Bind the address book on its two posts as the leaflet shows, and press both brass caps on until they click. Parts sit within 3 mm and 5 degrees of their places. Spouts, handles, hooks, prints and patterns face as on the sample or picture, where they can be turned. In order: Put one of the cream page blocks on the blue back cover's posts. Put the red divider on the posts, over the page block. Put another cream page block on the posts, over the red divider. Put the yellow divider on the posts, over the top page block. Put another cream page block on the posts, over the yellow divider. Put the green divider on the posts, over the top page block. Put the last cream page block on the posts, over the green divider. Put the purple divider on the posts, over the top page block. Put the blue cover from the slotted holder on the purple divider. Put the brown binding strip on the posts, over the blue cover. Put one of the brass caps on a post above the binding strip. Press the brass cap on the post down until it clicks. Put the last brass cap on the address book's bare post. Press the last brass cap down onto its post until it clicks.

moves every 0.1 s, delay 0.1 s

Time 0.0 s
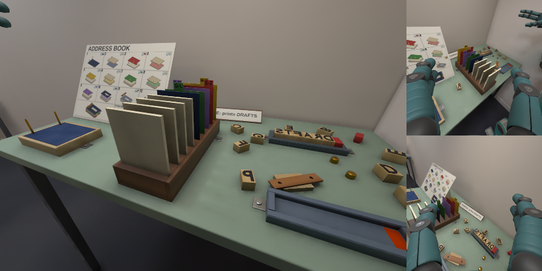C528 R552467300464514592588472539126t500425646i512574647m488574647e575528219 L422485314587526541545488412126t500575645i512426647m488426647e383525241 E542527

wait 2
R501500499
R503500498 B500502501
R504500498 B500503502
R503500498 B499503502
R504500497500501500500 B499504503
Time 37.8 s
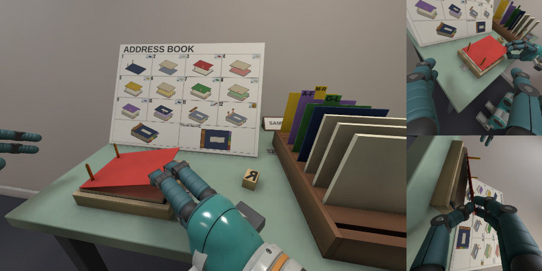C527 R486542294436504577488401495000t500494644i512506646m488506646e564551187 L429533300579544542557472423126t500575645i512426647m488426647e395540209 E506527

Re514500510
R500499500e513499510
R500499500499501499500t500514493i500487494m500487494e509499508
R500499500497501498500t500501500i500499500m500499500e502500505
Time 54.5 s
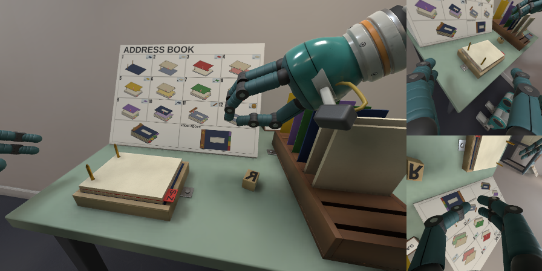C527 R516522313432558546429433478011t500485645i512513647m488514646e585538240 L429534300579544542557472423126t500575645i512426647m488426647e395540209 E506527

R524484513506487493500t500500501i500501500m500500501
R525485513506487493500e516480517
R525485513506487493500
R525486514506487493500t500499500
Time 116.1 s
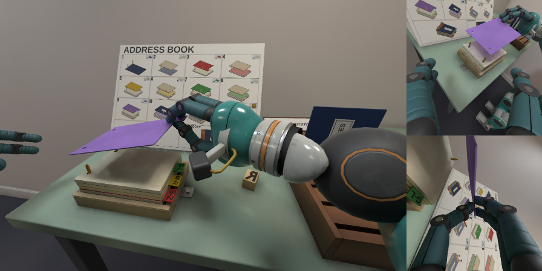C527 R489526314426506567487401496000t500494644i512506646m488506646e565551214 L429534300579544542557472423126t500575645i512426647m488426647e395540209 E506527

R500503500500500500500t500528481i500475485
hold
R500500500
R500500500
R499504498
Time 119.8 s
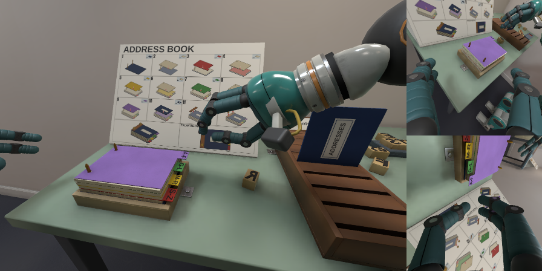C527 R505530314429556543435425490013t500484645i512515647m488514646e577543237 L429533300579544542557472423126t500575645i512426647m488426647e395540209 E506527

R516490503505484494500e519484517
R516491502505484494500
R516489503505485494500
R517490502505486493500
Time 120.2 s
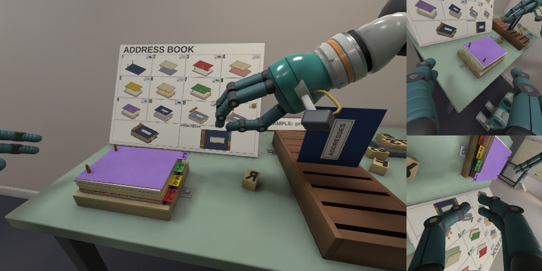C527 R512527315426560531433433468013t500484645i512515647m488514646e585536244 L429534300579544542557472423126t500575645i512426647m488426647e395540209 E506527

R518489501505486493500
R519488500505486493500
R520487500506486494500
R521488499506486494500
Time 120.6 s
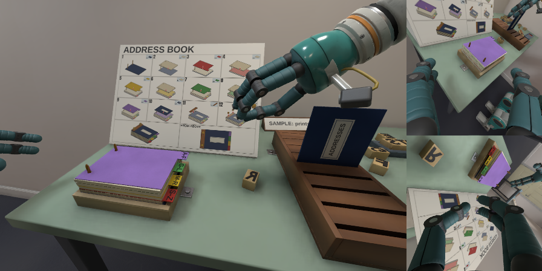C527 R519522315427565521435442451013t500484645i512515647m488514646e592528250 L429534300579544542557472423126t500575645i512426647m488426647e395540209 E506527

R523489499506487494500
R524488498507488494500
R526488497508488495500
R527489496508488496500
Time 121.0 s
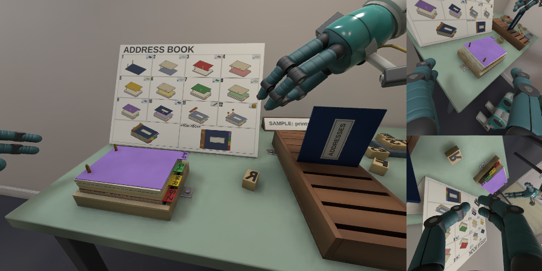C527 R530517314430570513443455432013t500484645i512515647m488514646e598521253 L429534300579544542557472423126t500575645i512426647m488426647e395540209 E506527

R529490495508488496500
R533489494509487496500e523484493
R536489494510486497500e526482490
R539493494510486497500e526482487
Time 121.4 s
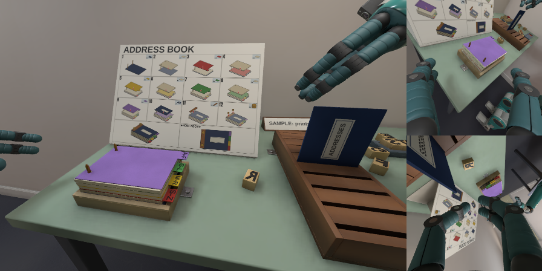C527 R544512312431572509455468417013t500484645i512515647m488514646e607515252 L429534300579544542557472423126t500575645i512426647m488426647e395540209 E506527

R540497495510486497500e527481484
R539502496509486497500e522485485
R537507497508487497500e518487485
R535512499508488497500e517487486
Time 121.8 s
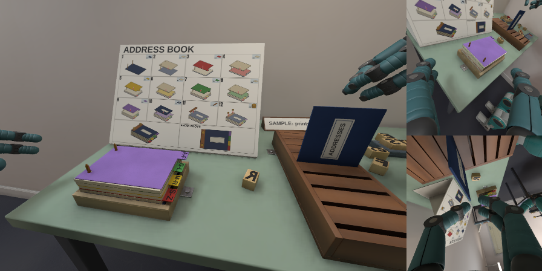C527 R560512310433574506473482406013t500484645i512515647m488514646e617507246 L429534300579544542557472423126t500575645i512426647m488426647e395540209 E506527

R533514500507489496500e512490489
R525513500505491497500e506496494
R516508500504494498500
R507506500
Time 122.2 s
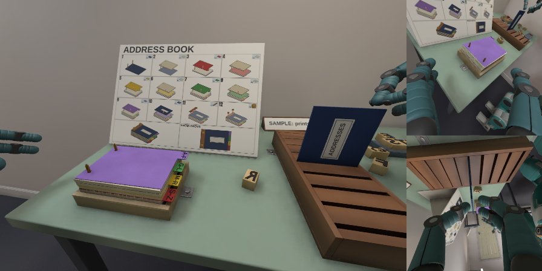C527 R573517309435576503486492401013t500484645i512515647m488514646e622503241 L429534300579544542557472423126t500575645i512426647m488426647e395540209 E506527

R502501500
hold
hold
R495504502500499499500
R491508503
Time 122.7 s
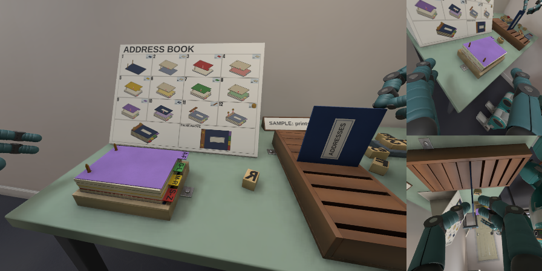C527 R574518309436577503487493401013t500484645i512515647m488514646e623503240 L429534300579544542557472423126t500575645i512426647m488426647e395540209 E506527

R489511503
R490512503
R491510502
R493508501
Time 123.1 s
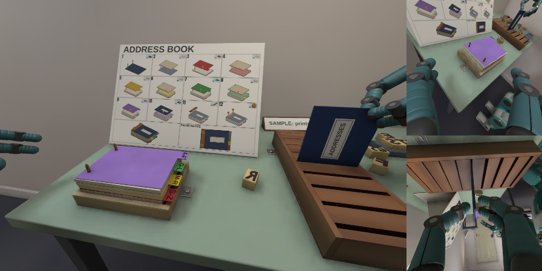C527 R569523311436577502488493401013t500484645i512515647m488514646e621506242 L429534300579544542557472423126t500575645i512426647m488426647e395540209 E506527

R496505500
hold
hold
Rt500503500i500496500m500496500
Rt500504500i500495500
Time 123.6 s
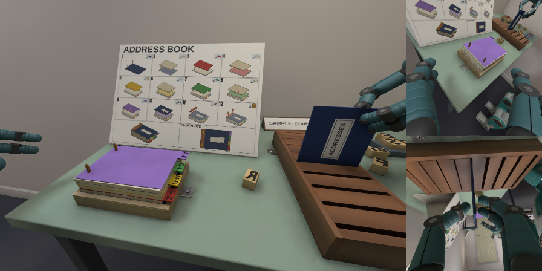C527 R568524311436577502488493401013t500485645i512515647m488514646e620507242 L429534300579544542557472423126t500575645i512426647m488426647e395540209 E506527

Rt500504500i500495500m500496500
Rt500504500i500495500m500495500
Rt500504500i500495500
Rt500504500i500495500m500495500
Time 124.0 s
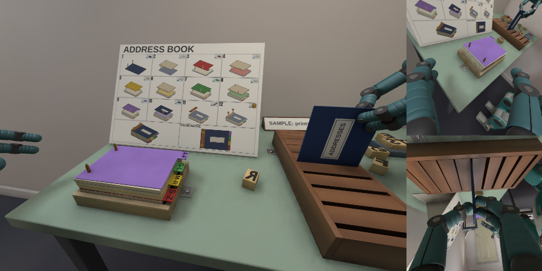C527 R568524311436577502488493401002t500490645i512509647m488509647e620507242 L429534300579544542557472423126t500575645i512426647m488426647e395540209 E506527

Rt500499500i500499499m500499500
Rt500511494i500490495m500491496
Rt500523487i500481490m500482491
R500500501t500530480i500475486m500476486
Rt500528481
R500499500t500528481i500475486
R500495500t500528482
R500489500
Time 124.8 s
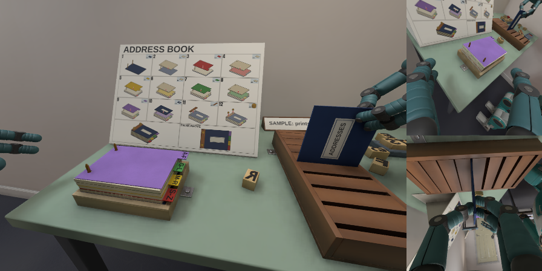C527 R568524311436577502488493401000t500493644i512507646m488506646e620507242 L429534300579544542557472423126t500575645i512426647m488426647e395540209 E506527

R500480501
R500473501499501501500
R497471500498503503500
R494474499497505505500
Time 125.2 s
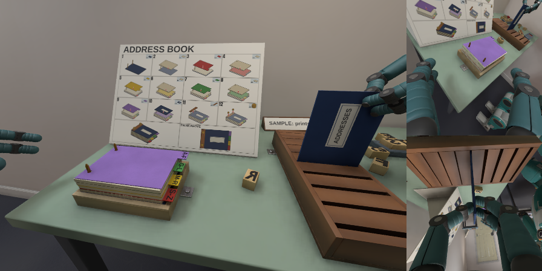C527 R568516311436577502488493401000t500493644i512506646m488506646e621503244 L429534300579544542557472423126t500575645i512426647m488426647e395540209 E506527

R490480498495507508500
R486486498493509510500
R482492498493510511500
R480496497494510511500
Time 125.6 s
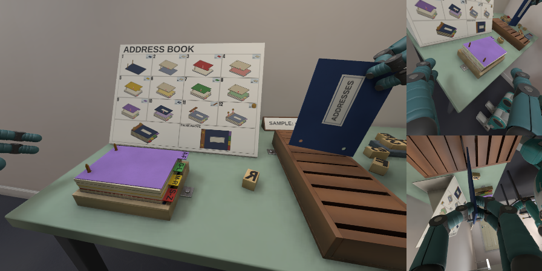C527 R564507311428570504479484404000t500493644i512506646m488506646e620503245 L429534300579544542557472423126t500575645i512426647m488426647e395540209 E506527

R477500496494510511500
R475502497494511511500
R474503496494511511500
R473504496494511510500
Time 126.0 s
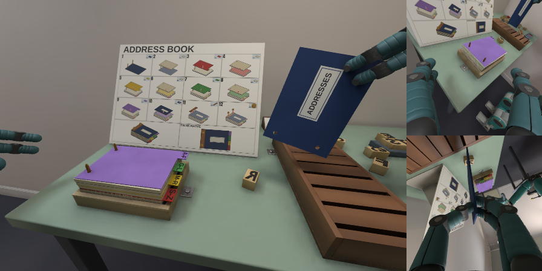C527 R554506309419558510468471410000t500493644i512506646m488506646e618510242 L429534300579544542557472423126t500575645i512426647m488426647e395540209 E506527

R472505496494511510500
R471506495494512510500
R470507495494513510500
R470507495494513509500
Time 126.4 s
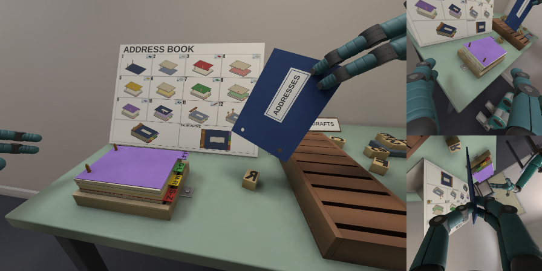C527 R541508308414547520458457420000t500493644i512506646m488506646e615519237 L429534300579544542557472423126t500575645i512426647m488426647e395540209 E506527

R469507495494514508500
R469507495494515507500
R468508494494515507500
R468508494494515507500
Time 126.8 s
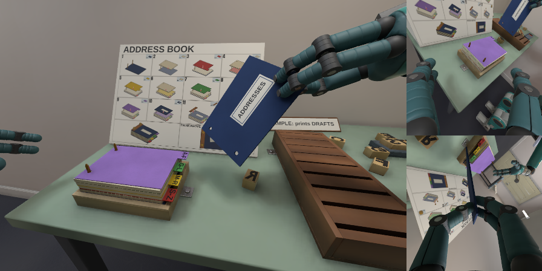C527 R528510306415539534448445434000t500493644i512506646m488506646e610527231 L429534300579544542557472423126t500575645i512426647m488426647e395540209 E506527

R468508494493515507500
R468507494492515506500t500527483m500476486e470523495
R469508495492515506500e463524495
R470507495492514507500e460524493
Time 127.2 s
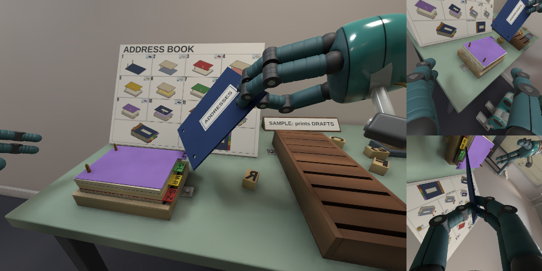C527 R514514304420535549442433453000t500493644i512506646m488506646e600536228 L429534300579544542557472423126t500575645i512426647m488426647e395540209 E506527

R470508495492513508500e458523490
R471507495493512510500e456521486
R471507495494510511500e457519479
R472508495495508513500e459516473
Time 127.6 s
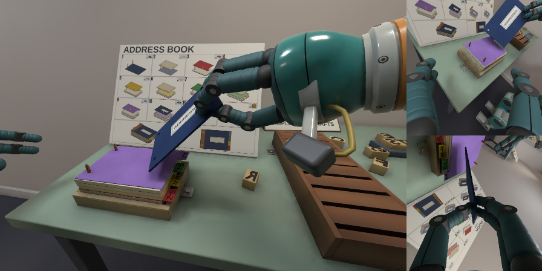C527 R501516302427532560444422473000t500493644i512506646m488506646e582546224 L429534300579544542557472423126t500575645i512426647m488426647e395540209 E506527

R474508495496507515500
R476508495498506516500
R478505494500505516500
R481505494500504516500
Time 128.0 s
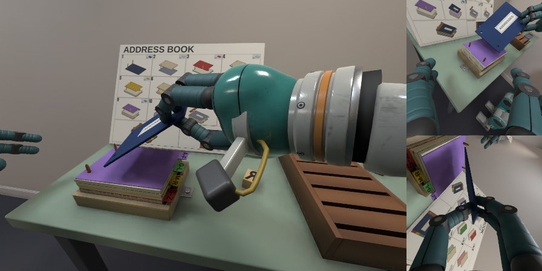C527 R490519301428520566460410484000t500493644i512506646m488506646e565552211 L429534300579544542557472423126t500575645i512426647m488426647e395540209 E506527

R484504495500505516500
R487504495500506514500
R489508495500505511500
R492512496499504508500
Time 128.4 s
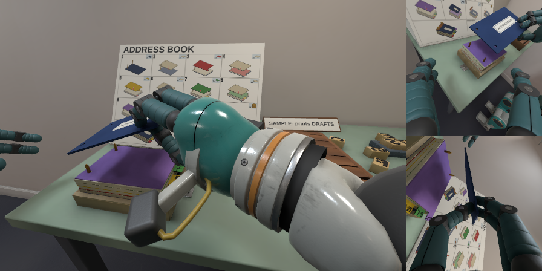C527 R483520299431504572480403486000t500493644i512506646m488506646e556552198 L429534300579544542557472423126t500575645i512426647m488426647e395540209 E506527

R496512498
R499510499
hold
R500502500500500501500
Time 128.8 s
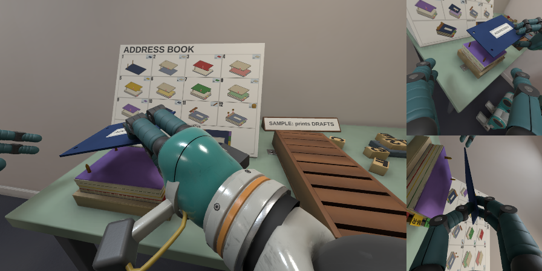C527 R480525298433500575487402487000t500493644i512506646m488506646e554552193 L429534300579544542557472423126t500575645i512426647m488426647e395540209 E506527

hold
R500500500500500500500
R501500501
R501504501499500501500
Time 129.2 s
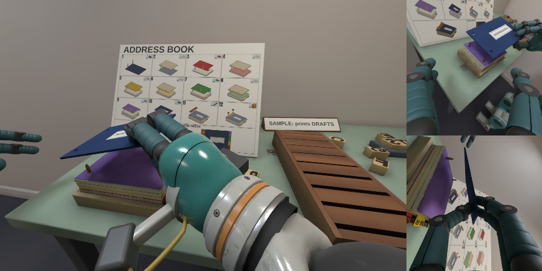C527 R480526298433499575487402488000t500493644i512506646m488506646e554552193 L429534300579544542557472423126t500575645i512426647m488426647e395540209 E506527

R502509502
R502511502498500502500
R502510502498501502500
R501510501
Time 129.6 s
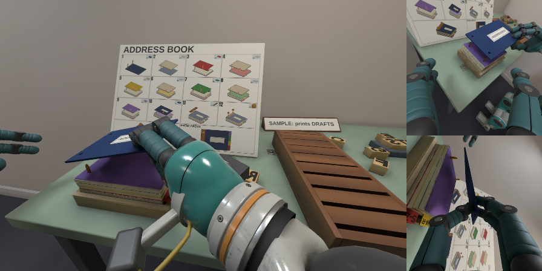C527 R481528298433499575488401489000t500493644i512506646m488506646e556552193 L429534300579544542557472423126t500575645i512426647m488426647e395540209 E506527

R501510500m500475485
R500510500
R500508500
R500506500
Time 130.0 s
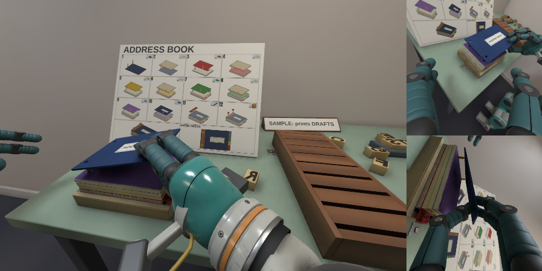C527 R481533299434500575490401490000t500493644i512506646m488506646e558552193 L429534300579544542557472423126t500575645i512426647m488426647e395540209 E506527

R500505500
hold
hold
hold
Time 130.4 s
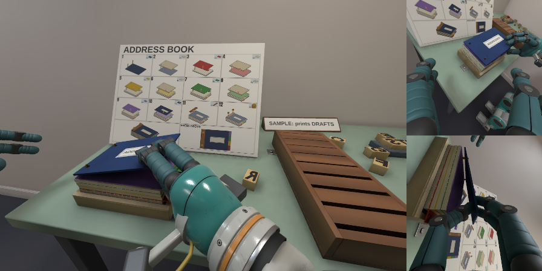C527 R481535299434500575490401490000t500493644i512506646m488506646e559552193 L429534300579544542557472423126t500575645i512426647m488426647e395540209 E506527

hold
Re507500505
Re513500508
Re514500509
R500500500499500500500t500517491i500484492m500484492
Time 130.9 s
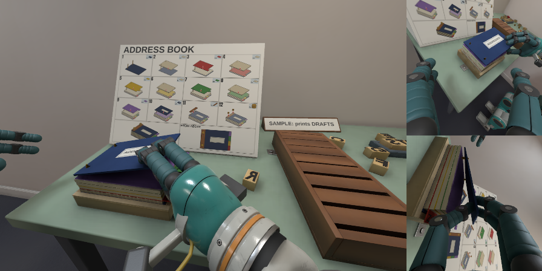C527 R481535299434500575489401490000t500493644i512506646m488506646e562552195 L429534300579544542557472423126t500575645i512426647m488426647e395540209 E506527

R500499500497500498500t500503499i500497499m500497499e502501504
R500499500495501495500t500499500i500501500m500501500e495501501
R500499500491502492500t500498500i500502500m500502500
R499499500488502490500t500497499i500503499m500503499
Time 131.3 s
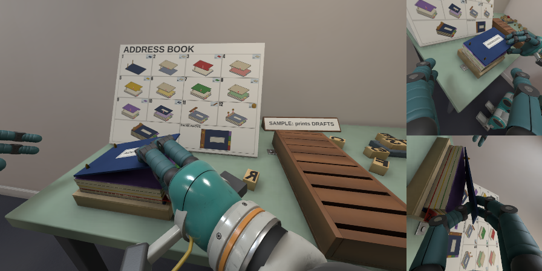C527 R481535299435505575486401495000t500491645i512508647m488508647e563552196 L429534300579544542557472423126t500575645i512426647m488426647e395540209 E506527

R499502500487503488500t500495500i500506500m500506500
R500503500487503487500t500494500
R500503500486503488500t500494501
R502502500487502489500t500495501e482498520
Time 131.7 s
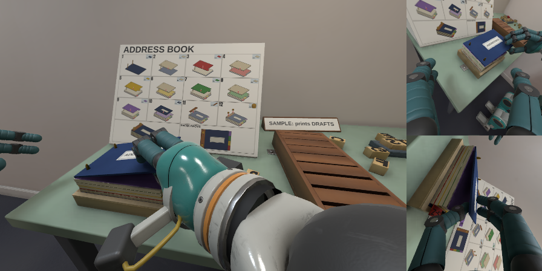C527 R481536299440530575470406513010t500486644i512513647m488513647e552552198 L429534300579544542557472423126t500575645i512426647m488426647e395540209 E506527

R505501500490502491500t500496501i500501500
R509500500493502493500
R512500499494501494500t500500501
R516499500495500495500t500501500
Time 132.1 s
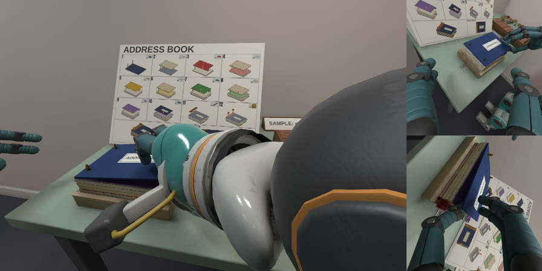C527 R484537298448548570459414529017t500480646i512514647m488514647e546551204 L429534300579544542557472423126t500575645i512426647m488426647e395540209 E506527

R523496505495497495500
R531494511495494494500t500494500i500508500m500508500
R539491515496492493500t500486500i500516500m500516500
R544489516497490493500t500478500i500523500m500523500
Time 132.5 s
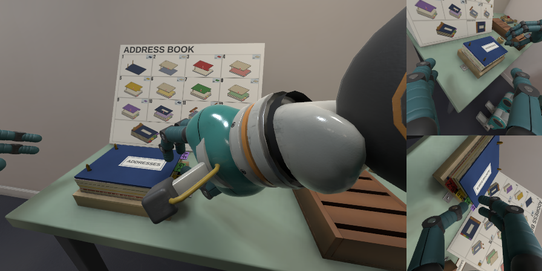C527 R493536300449558564450420533019t500480646i512516647m488516647e550551213 L429534300579544542557472423126t500575645i512426647m488426647e395540209 E506527

R545488512498490495500t500475500i500526500m500527500
R544488507499490496500t500474499i500528499m500528499
R544488502499491497500t500474499i500528499m500528499e530493516
R543489499500491498500t500481499i500522499m500522499e528493510
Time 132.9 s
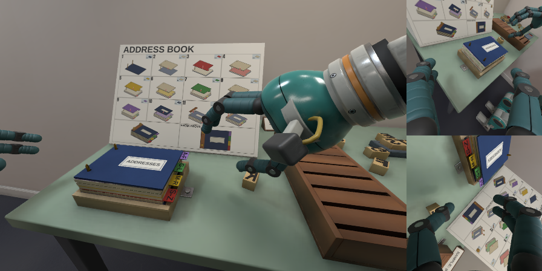C527 R510532304446563555441425528068t500456646i512541647m488541647e564549226 L429534300579544542557472423126t500575645i512426647m488426647e395540209 E506527

R543491496500491498500t500489500e537492505
R545493493499491498500t500494500i500506500m500506500e549488501
R546495491499492498500e558483495
R545496489499492498500t500499500e552483489
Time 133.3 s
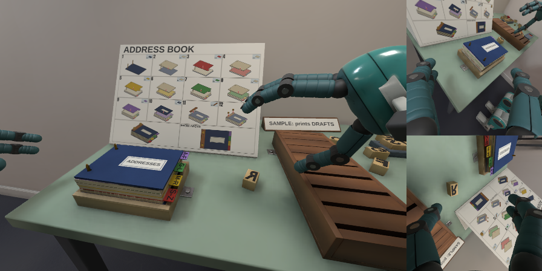C527 R532528303441566546434427519117t500432646i512567646m488567646e581545228 L429534300579544542557472423126t500575645i512426647m488426647e395540209 E506527

R545498488499492497500e544482486
R545499487498492496500e544479483
R546502485497492496500e544476480
R547502484497492495500e542473478
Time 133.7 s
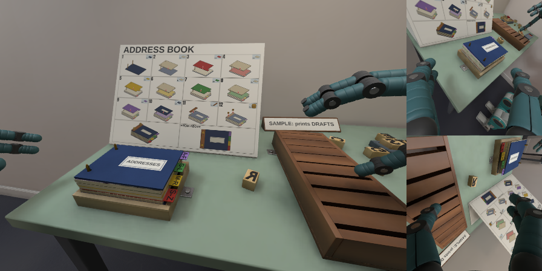C527 R551527297439569538429431512119t500431646i512568647m488568647e602537222 L429534300579544542557472423126t500575645i512426647m488426647e395540209 E506527

R547502482497493493500e535475479
R546503482497494491500e534470478
R545504481496494490500e531469478
R546503481496494489500e531463477
